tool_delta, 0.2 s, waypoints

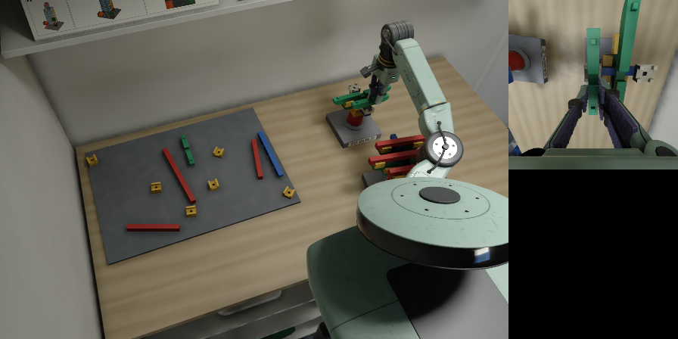R 411 1048 1041, 0 100 0, -34 0 94, 15. Base. Camera 1250, 1 81 58, 100 -1 0

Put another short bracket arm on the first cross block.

R500499502501500501485
